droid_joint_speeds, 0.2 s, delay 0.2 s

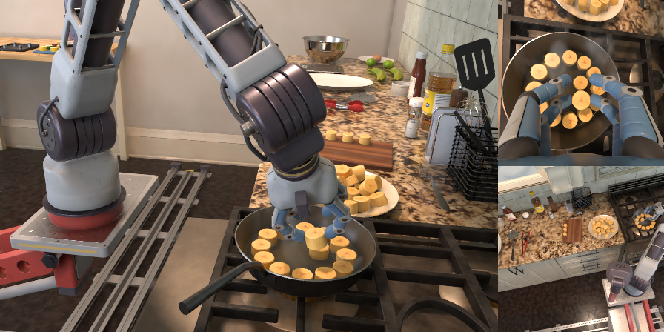R joints 41 29 95 34 71 -59, 778 -251 1045, 22 50 -84, 97 -1 25, 25, tips 18 -21 147, 18 21 146, -18 21 147, -18 -21 147. Torso joints 397. Base. Camera 742 -868 1398, -10 91 -40, 99 12 3

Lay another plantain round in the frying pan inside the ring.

[0.02, 0.08, 0.15, 0.15, -0.22, -0.17, 0.80, 0.000, 0.000, 0.000, 0.000, 0.000, 0.000, 0.000, 0.000, 0.000, 0.000, 0.000, 0.000, 0.000, 0.000, 0.000, 0.00]
